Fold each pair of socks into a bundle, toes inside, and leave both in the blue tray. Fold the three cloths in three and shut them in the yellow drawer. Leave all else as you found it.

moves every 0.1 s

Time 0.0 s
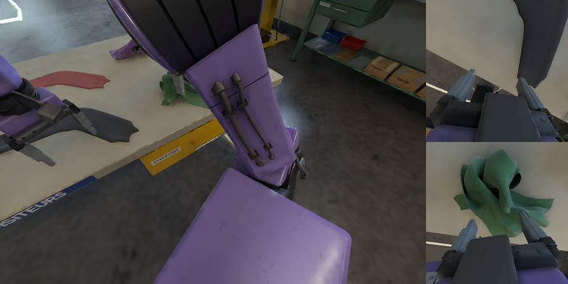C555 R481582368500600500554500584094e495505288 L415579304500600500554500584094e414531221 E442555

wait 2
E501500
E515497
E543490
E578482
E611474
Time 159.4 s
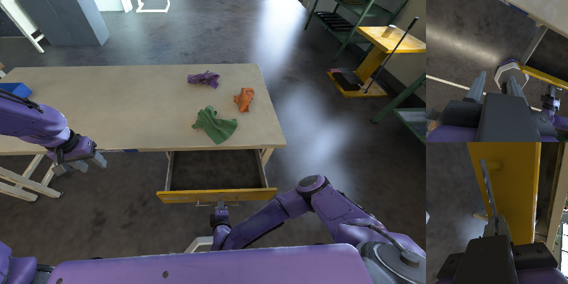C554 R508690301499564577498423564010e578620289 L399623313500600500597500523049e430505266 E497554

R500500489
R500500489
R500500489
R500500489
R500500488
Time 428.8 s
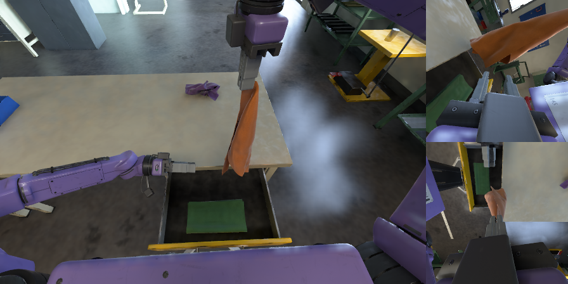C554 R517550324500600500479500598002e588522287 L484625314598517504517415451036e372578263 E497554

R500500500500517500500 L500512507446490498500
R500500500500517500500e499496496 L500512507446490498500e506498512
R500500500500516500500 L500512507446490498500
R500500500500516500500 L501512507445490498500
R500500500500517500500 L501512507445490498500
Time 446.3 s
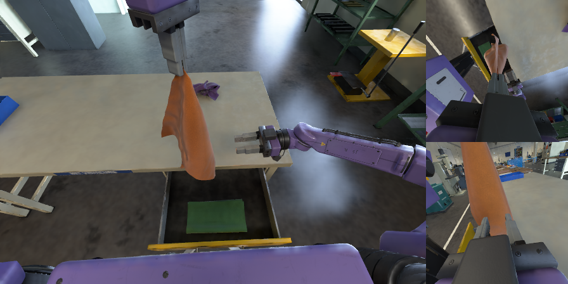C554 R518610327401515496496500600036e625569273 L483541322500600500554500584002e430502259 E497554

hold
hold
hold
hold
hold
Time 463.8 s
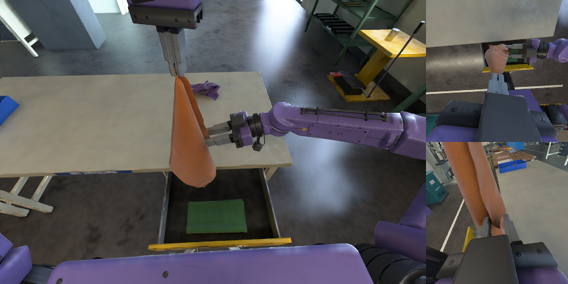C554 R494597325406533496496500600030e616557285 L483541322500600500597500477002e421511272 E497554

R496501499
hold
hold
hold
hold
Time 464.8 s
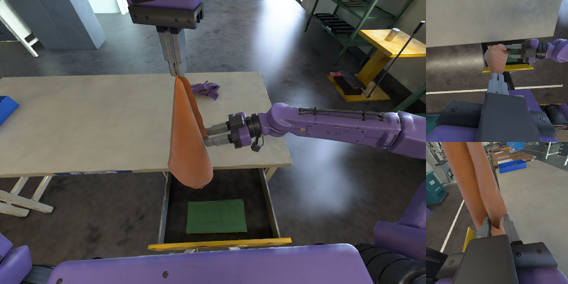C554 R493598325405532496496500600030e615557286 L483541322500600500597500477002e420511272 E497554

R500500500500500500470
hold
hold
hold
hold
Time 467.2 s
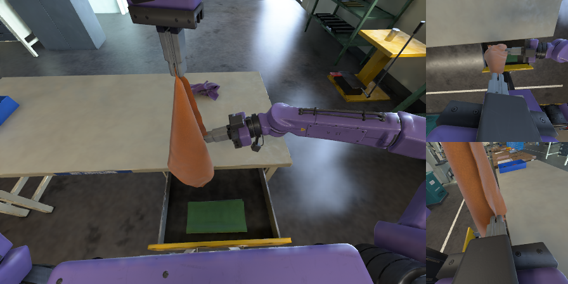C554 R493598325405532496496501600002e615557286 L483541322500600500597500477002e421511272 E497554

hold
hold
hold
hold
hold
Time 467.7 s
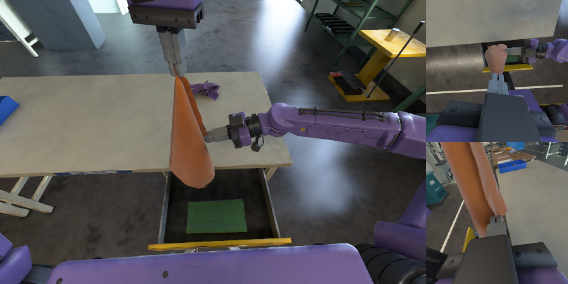C554 R493598325405532496496501600002e615557286 L483541322500600500597500477002e421511272 E497554

hold
R506499498500500497500 L499502498
R513498495501500494500 L498504497500499500500
R524496492501500490500 L497507495500498500500
R532494489501500487500 L496509493500497500500
R535493488501500485500 L496511492500497500500
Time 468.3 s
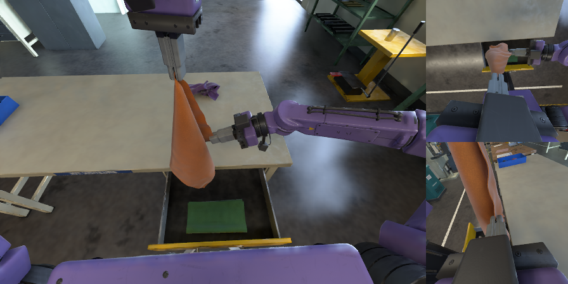C554 R498597324408538497496500600002e617552281 L483543321500600500598500479002e419511271 E497554

R536492488501500483500 L495512492500497500500e488504499
R533492489501500482500 L494513493500497500500
R530492491501500482500 L494514493499497500500
R528492492500500481500 L493515493499496500500
R526491492500500481500 L494516492499496500500
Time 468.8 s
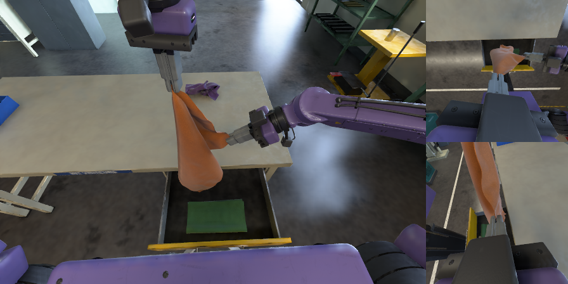C554 R512593320419558498497499600002e621542270 L481548318500600500599500483002e414512271 E497554

R525490493500500480500 L493516492500496500500
R524489493501500480500 L493516492500496500500
R522489494501500480500e493479488 L493517493500496500500
R520489494501500480500e494484492 L493518493500496500500
R518490495500500480500e494487496 L494519493500496500500
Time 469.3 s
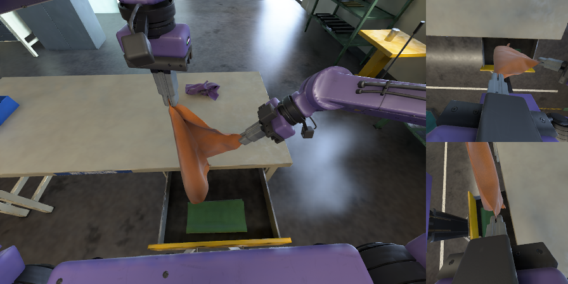C554 R520590317434575498497499600002e619534264 L478554316500600500599500488002e410513269 E497554

R517490495500500480500e492487499 L494520494500496500500
R514491495500500480500e490487502 L495521494500496500500
R512491495501499481500e489486503 L495521494500496500500
R511492496501500481500e488486505 L495523494500496500500
R510492496501500481500e487486507 L496524495500496500500e489508503
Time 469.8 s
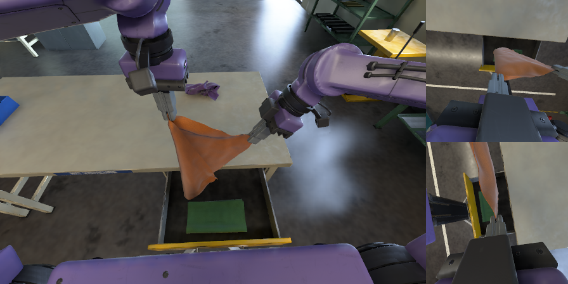C554 R526586315455589499496500600002e615529264 L476562313500600500600500494002e405515269 E497554

R510493496501500481500e485487508 L496526495500496500500e489509504
R509493496501500481500e484487509 L497527495500496500500
R508494496501500481500e483487510 L497528496500496500500
R507494496500500481500e481487511 L497529496500496500500
R505495496500500482500e479485509 L497528496500496500500
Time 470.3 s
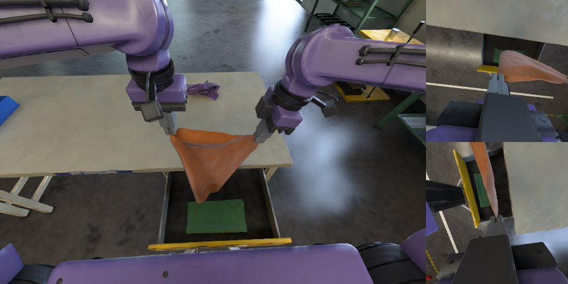C554 R530584313481598500497500600002e610524268 L475573312499600500600501499002e402519271 E497554

R504495497500500483500e477482506 L498527496
R502495498501500486500e479483504 L499522497500497499500
R501496498501500489500e483486502 L499518498
R501498499e489491501
L500506499500499500500
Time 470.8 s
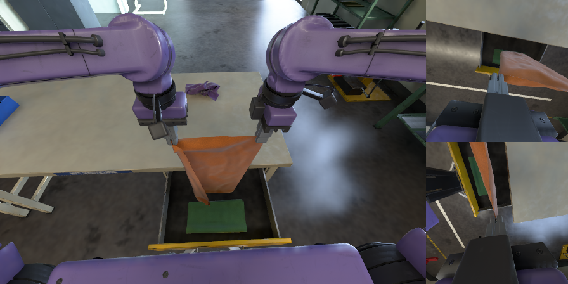C554 R531582313498600500497500600002e603518269 L474581311500600500600500503002e400521272 E497554

hold
hold
hold
hold
hold
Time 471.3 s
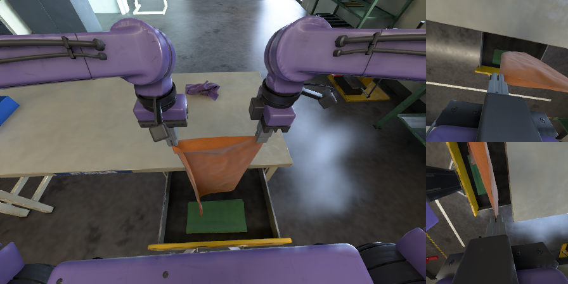C554 R531582313500600500497500600002e602518269 L474582310500600500600500503002e400521272 E497554

hold
hold
hold
hold
hold
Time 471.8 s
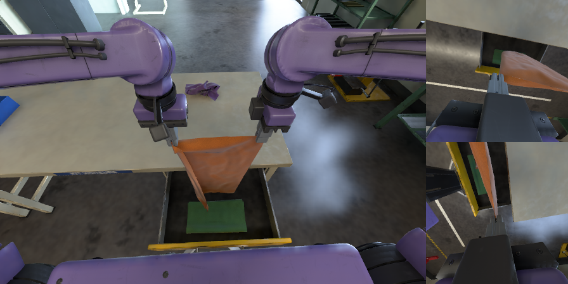C554 R531582313500600500497500600002e602518269 L474582310500600500600500503002e400521272 E497554

hold
hold
hold
hold
hold
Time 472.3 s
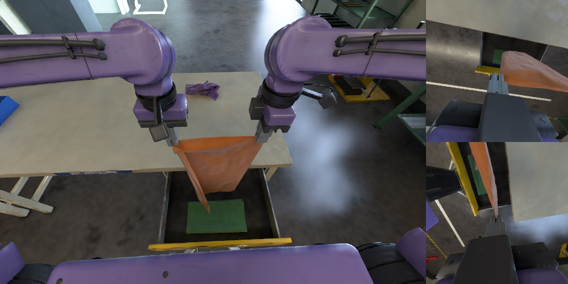C554 R531582313500600500497500600002e602518269 L474582310500600500600500503002e400521272 E497554

hold
hold
hold
hold
hold
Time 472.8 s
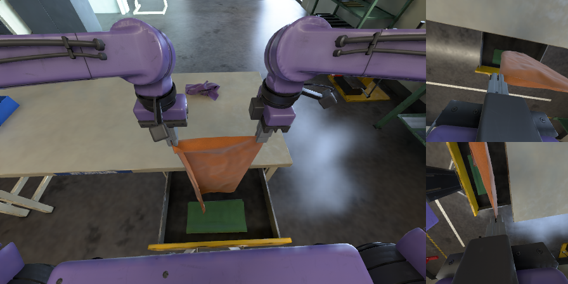C554 R531582313500600500497500600002e602518269 L474582310500600500600500503002e400521272 E497554

hold
hold
hold
L500500500501500497500
L500500501503501493500
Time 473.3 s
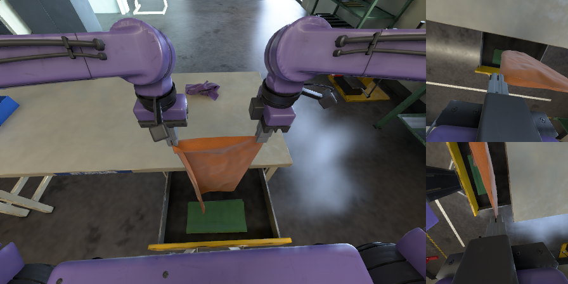C554 R531582313500600500497500600002e602518269 L474582310500600500600500503002e400521272 E497554

R500501500 L500501501506503488500
R499501501 L499501501508504483500
R499502501 L499502501509505480500
L499501501509505479500
R499502501 L499502501509505478500
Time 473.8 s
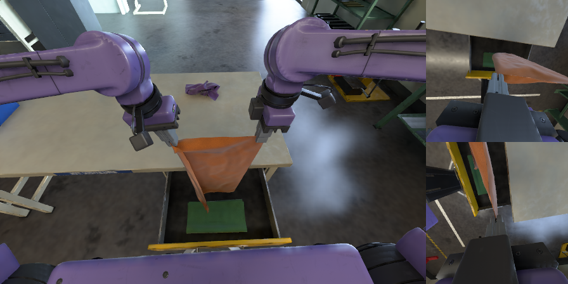C554 R531583313500600500497500600002e602518270 L474583311518598508598482498002e388529268 E497554

R500502501 L500501501509505478500
R500502501 L500502501510506478500e465543480
R500502501 L500502501510506478500
R500502501 L499502501510505478500
R500502501 L499502501510505478500
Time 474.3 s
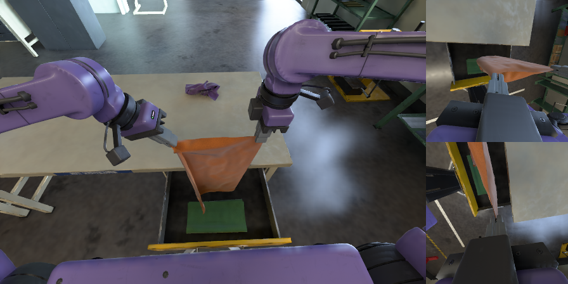C554 R530583313500600500497500600002e602518270 L474583311546587517589456488002e375544260 E497554

R500502501499499499500 L499502501510505478500
R500502501 L500502500509506479500
R500503501 L500502500509506479500
R500503500500500500500 L500502501509506478500
R500503500 L500502501510505478500
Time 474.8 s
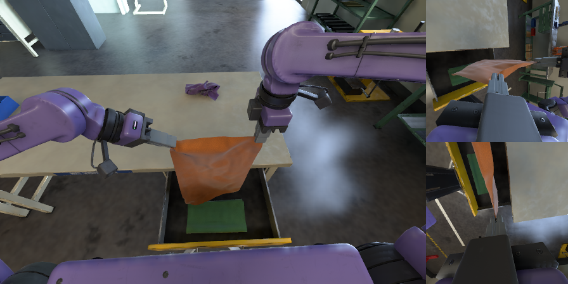C554 R530584314501600500496500600002e601518271 L474584312570568522572435475002e368558250 E497554

R500502500 L500502501510505478500
R500502500 L500502500510505478500
R500502500 L499502500510505479500
R500503500 L499502501513506483500
L499503501517507488500
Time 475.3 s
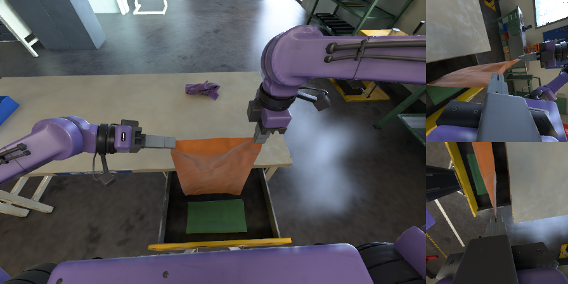C554 R530585314501600500496500600002e601518271 L474585312588540523547421460002e365567240 E497554

R500502500 L500503501520508492500
R500502500 L500503500522509494500
R500503500 L500503500522510495500
R500503500 L500502500522510496500
R500503500 L500502500522509496500
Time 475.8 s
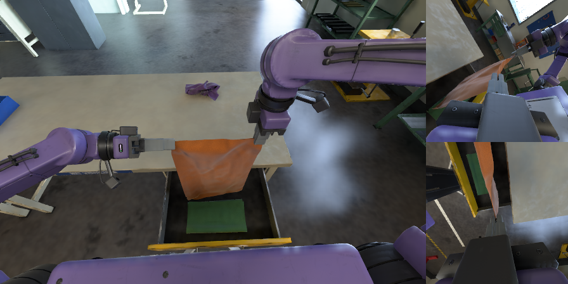C554 R530586314500600500496500600002e601519271 L474586312594526522533432435002e365569238 E497554

R501503500 L500502500522509496500
R501503500 L500503500522509495500
R501503500 L500503500522510495500
L500503500523510495500
R500503500 L500503500523510495500
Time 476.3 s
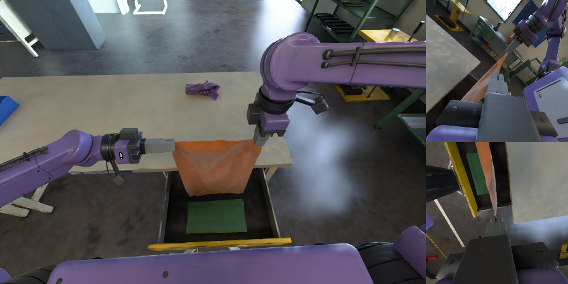C554 R531587314500600500496500600002e602519272 L474587312598515515520452415002e365570241 E497554

R500503500 L500503500523509495500
R500503500 L500503500522509495500
R500503500 L500503500522509495500
R500503500 L500503500522509496500
R500503500 L500503500521509496500
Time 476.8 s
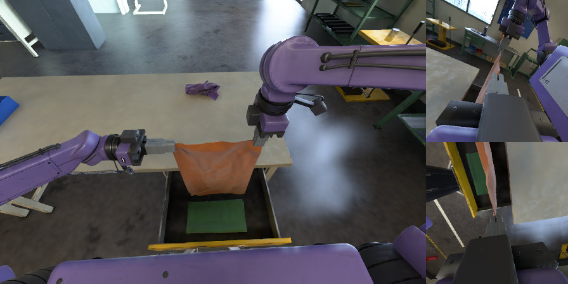C554 R531589314500600500496500600002e602519272 L474589312600505506507478403002e366569246 E497554

R500503500 L500503500519508496500
L500502500516507497500
L500502499512505497500
R501501499 L500501500508503498500
hold
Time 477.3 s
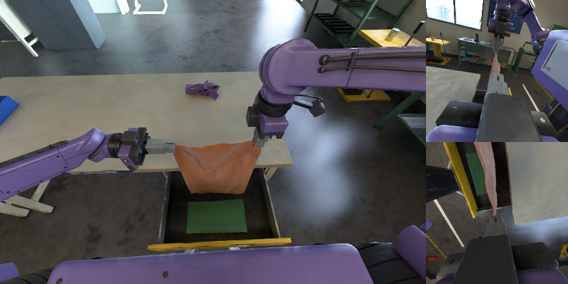C554 R531589314500600500496500600002e602519272 L474589312600500498498499400002e367569250 E497554

hold
R500500500
hold
hold
hold
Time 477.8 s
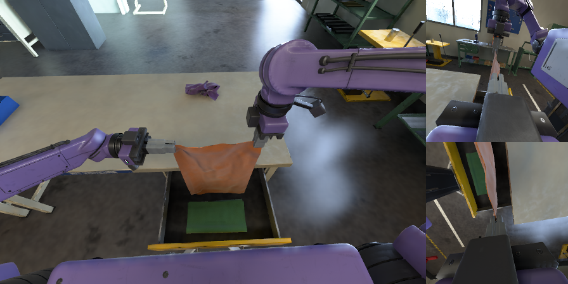C554 R531590314500600500496500600002e602519272 L474590312600500497497500400002e367569250 E497554

hold
hold
hold
R500501496498500500500 L499501495500502500500
R499503490496500500500 L498502490500505500500
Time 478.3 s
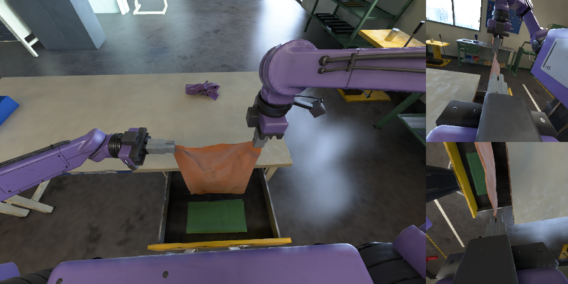C554 R531590313500600499496501600002e602519272 L474590311600500497497500400002e367569250 E497554

R499505482494500500500 L497505482500509500500
R499507476492500500500 L496506476501512500500
R499507472490500500500 L495508471501514500500
R499508470489500500500e503504502 L496508469501514500500
R499507470489500500500 L497508468500513500500
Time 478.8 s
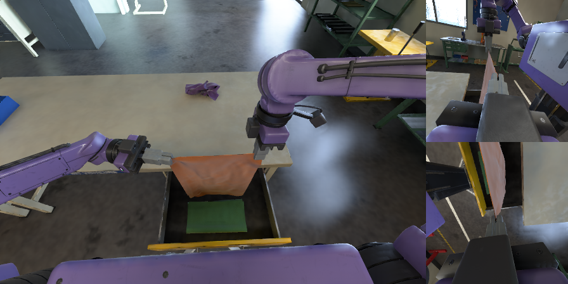C554 R530592304500599488496512599002e602520272 L472592302598500482482501402002e367570250 E497554

R500507469490500500500 L498507468500511500500
R501507468490500500500 L499506467500509500500
R501506466491500500500 L500506467500508500500
R501505466492500500500 L500505466500506500500
R501505465492500500500 L501506466500506500500
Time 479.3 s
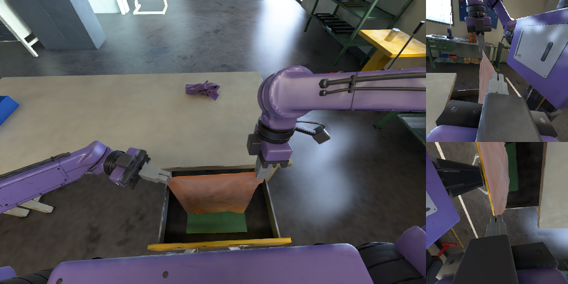C554 R530595292500597477496523597002e604521271 L472595290596500471471501404002e366571246 E497554

R502505467492500499500 L501506467500505500500
R502506468492500499500 L502506468500505500500
R502508470492500499500 L502508470500505500500
R502510472493500500500 L502510471500506500500
R501515474494500500500e505507505 L501515474500506500500
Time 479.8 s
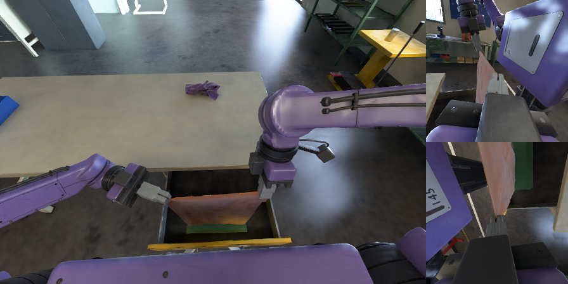C554 R531598280501595467496533594002e605521270 L473598278594500465465501406002e365572240 E497554

R501520477 L501520478500506500500
R501522489499500500500 L500521490
R500520503502500500500 L500520503500501501500
R499515517505500500500 L499515517500497501500
R499510527506500501500 L499511526499494501500
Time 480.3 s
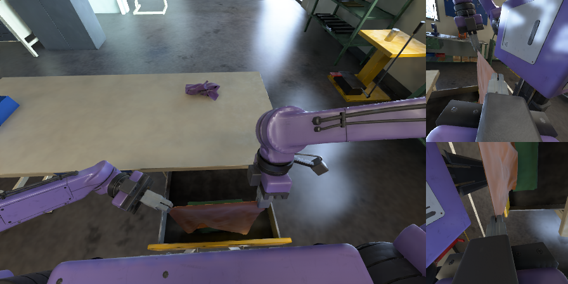C554 R531605279501595468496532595002e605523273 L473605276593500463463500407002e366573242 E497554

R499506531507500501500 L499507531498491500500
R499505532508500501500 L499505532498489500500
R499507530508500500500 L499507530498488500500
R499510528508500500500 L499510528499489500500
R499515525508500500500 L498516525500489500500e502505505
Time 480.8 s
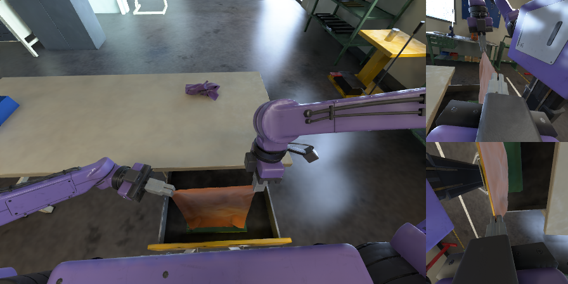C554 R530608290501597477496523597002e603523276 L472608288597499476476498403002e366573246 E497554

R499520524508500500500 L498521524501490500500e502507507
R499524523507500500500 L499524523501490501500
R499526522507500500500 L499526522501491501500
R499526522508500501500e495508515 L499526522500491501500
R499525522508500501500e496508514 L499525522500491500500
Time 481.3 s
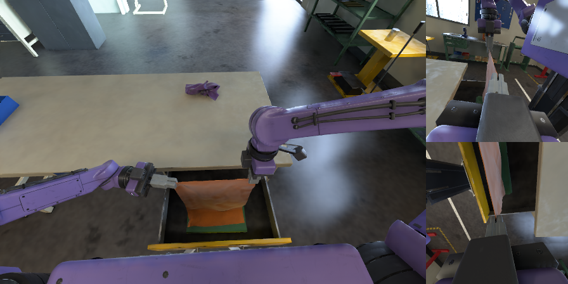C554 R530616298501599485496515599002e600525280 L472616296599500486486499401002e367575250 E497554

R499524522508500501500e496508513 L499524522500491500500
R499523522508500501500e494507512 L499524522500491500500
R499523522508500500500e493507512 L499524523501491501500
R499523522508500500500 L499524522501492501500
R499525519507500500500 L499525520501493500500
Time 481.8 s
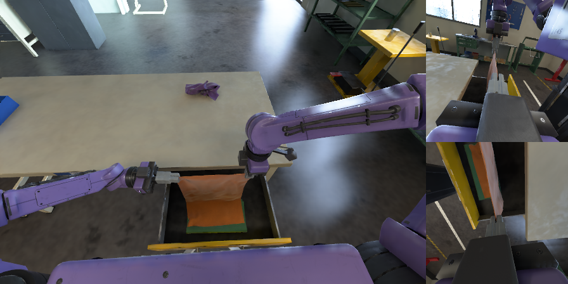C554 R530626307500600495496505600002e598528286 L471626305600500498498500400002e369578255 E497554

R500526515505500501500 L500526515501494500500
R500526506502500501500 L500526506
R500524497498500500500 L500524497501498501500
R501520484494500500500 L501521485501500501500
R501517475492500500500 L501518475502501501500
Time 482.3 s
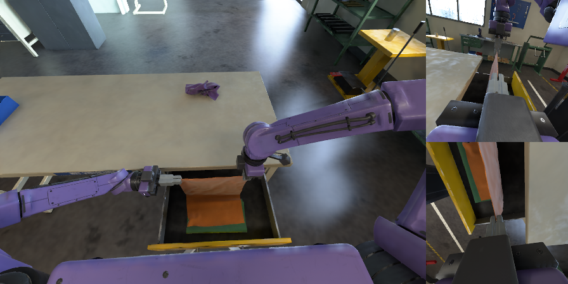C554 R530635308500600495496505600002e595531290 L471635306600500502502501400002e371581259 E497554

R501516470491500500500e500509507 L501516471502502501500
R501516470492500500500e499509507 L501516470502503501500
R501516471493500499500e498509508 L501516471501504501500
R502517472494500499500 L501518472501504501500
R502518473494500500500 L501518473501504501500
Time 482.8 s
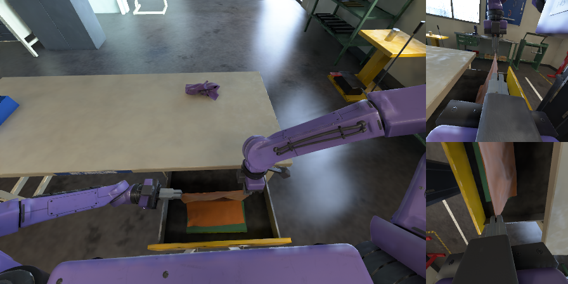C554 R530641298500599486496514599002e594534293 L472641296600501499499503400002e370583256 E497554

R502519474494500500500 L501519474502505501500
R501518476494500500500 L501519475502505501500
R501517478495500500500 L501518478501505501500
R500515483496500500500 L501515482501505501500
R500512486497500500500 L500512486
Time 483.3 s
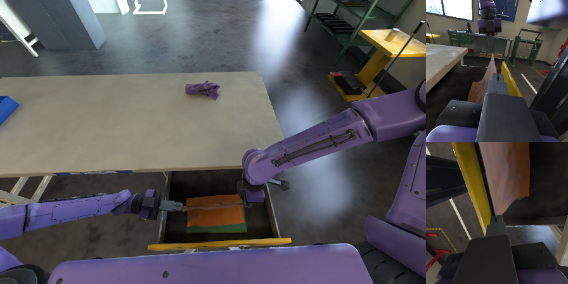C554 R530648288501598479496521598002e592538296 L472648286600502492492505400002e371585257 E497554

hold
R501504495 L500504496
hold
hold
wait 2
R500503496499500500500 L500503496501501500500
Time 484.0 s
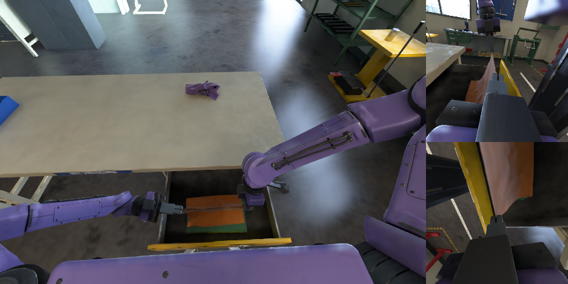C554 R531650287501597478496522597002e591539297 L472650284600503491491505401002e371586257 E497554

R500506493497500500500 L500507492502503500500
R500512487495500499500 L501513487503504500500
R500517483494500499500e495516511 L501517483503505501500
R501521480493500499500 L501521480503506504500
R501523479494500500500 L501523479502507508500
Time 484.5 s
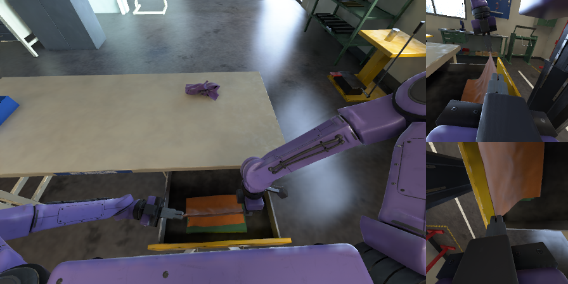C554 R531654282501596472496528596002e590543300 L472654280599504486486508401002e372588259 E497554

R501524482495500500500 L501525482502506512500
R501526486 L500526487501503515500
R500524492498500500500 L500524492499498515500
R500522497 L499522497496493514500
R500517501 L500517500492489512500
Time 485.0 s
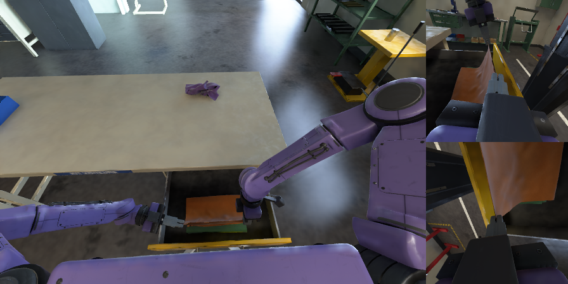C554 R531664277502595468496532595002e586550305 L473664275597520484483505402002e372587260 E497554

R500513504 L499514504488487510500
R500510507501500500500 L500510507485486508500
R500509509 L499509509483486506500
R500509511502500500500e500506502 L499509511482487506500
R500510513502500500500e500508502 L499510513481488506500
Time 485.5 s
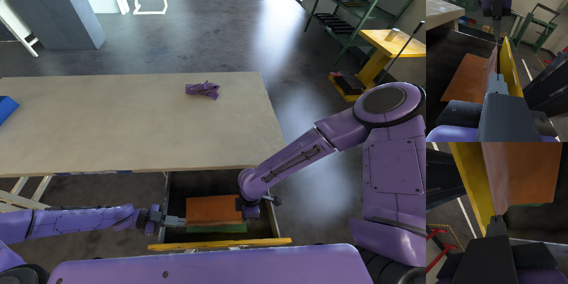C554 R531668279502595468496532595002e584553306 L473668277596528495498488401002e372587258 E497554

R500511516502500500500e501509502 L499512516480490506500
R500513520502500500500e501511502 L499513520479491506500
R499514522502500500500e498510503 L499514522479492505500
R499514523503500500500e497509503 L499514523479492505500
R499514521 L499515522481490507500
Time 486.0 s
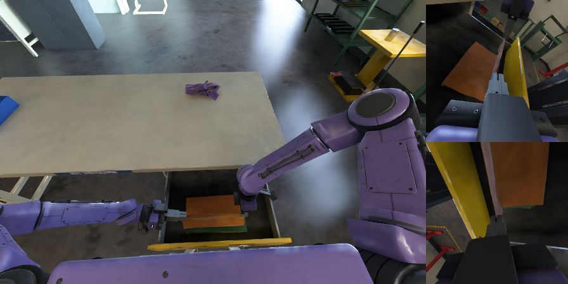C554 R530673287502596471496529596002e584557307 L472673284594535499514460409002e374587264 E497554

R499515519 L499515520483488509500
R499515519502500501500 L499515519486486511500
R500516518502500501500 L499515518488485512500
R500516518 L499516517489484513500
R500516517502500500500 L499516516490484513500
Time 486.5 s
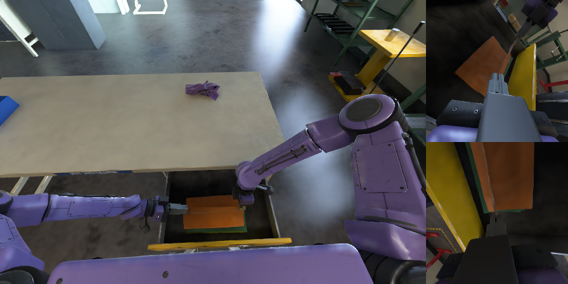C554 R530679294501596473496527596002e583561308 L472679292588548506535447423002e376587268 E497554

R499516515502500500500 L499516515490484513500
R499516515503500500500 L499516514489484513500
R499516513 L499515513489484514500
R500515513502500500500e499514501 L499515513489483514500
R500515512502500500500e499514501 L499515512490483514500
